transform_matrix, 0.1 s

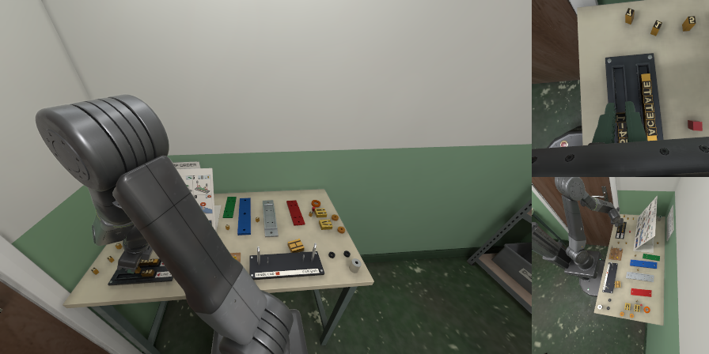R 308 419 68, -1 42 -91, 100 0 -1, 13. Base. Camera -81 -4 678, 83 -6 -56, -7 -100 0
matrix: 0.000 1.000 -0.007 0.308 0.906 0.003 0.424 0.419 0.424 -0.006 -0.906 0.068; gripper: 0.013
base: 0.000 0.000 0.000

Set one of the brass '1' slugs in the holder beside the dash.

matrix: 0.000 1.000 -0.007 0.308 0.906 0.003 0.424 0.418 0.424 -0.006 -0.906 0.067; gripper: 0.000
